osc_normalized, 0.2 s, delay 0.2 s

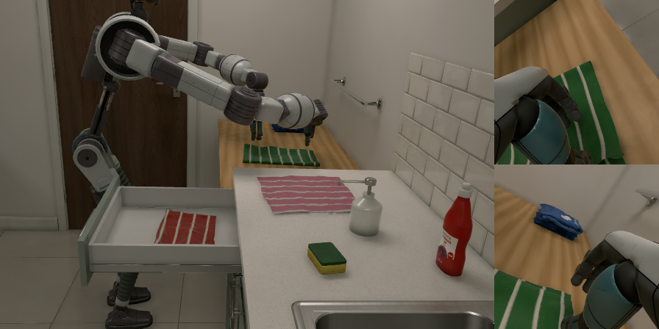R 868 -39 900, 9 31 -95, 41 85 32, 48, tips 21 24 154, 30 92 155, 6 92 155. L 627 64 901, 6 31 -95, 5 95 31, 48, tips 21 -24 154, 30 -92 155, 6 -92 155. Base. Camera 31 -2035 1503, 25 91 -33, 97 -25 5

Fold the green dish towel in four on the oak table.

[-0.080, -0.101, 0.007, -0.040, 0.059, -0.167, 0.19, 0.000, 0.000, 0.000, 0.000, 0.000, 0.000, 0.000, 0.000, 0.000, 0.065, 0.031, 0.002, -0.060, -0.043, 0.179, 0.19, 0.000, 0.000, 0.000, 0.000, 0.000, 0.000, 0.000, 0.000, 0.000, 0.000, 0.000, 0.000]
